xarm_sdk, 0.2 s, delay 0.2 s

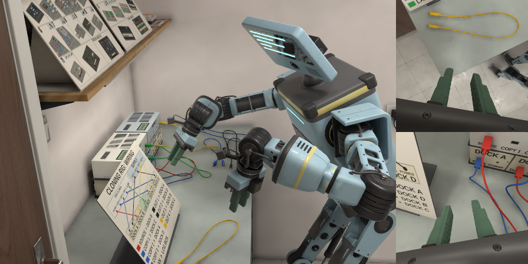R 590 -114 153, 57 7 -82, 19 -98 5, 31. L 450 373 224, 18 -23 -96, -80 -59 0, 29. Base. Camera 698 1478 900, -12 -92 -37, -99 15 -5
right.set_servo_cartesian([590.3, -114.4, 152.6, 176.8, -35.0, 12.9])
right.set_gripper_position(238)
left.set_servo_cartesian([450.0, 372.6, 223.7, -179.8, -17.0, -53.6])
left.set_gripper_position(227)
base.move(0.0, 0.0, 0.0)

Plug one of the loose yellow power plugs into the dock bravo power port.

right.set_servo_cartesian([569.9, -1.0, 142.3, 173.1, -37.7, 28.2])
left.set_servo_cartesian([450.0, 372.8, 223.6, -179.8, -17.1, -53.6])
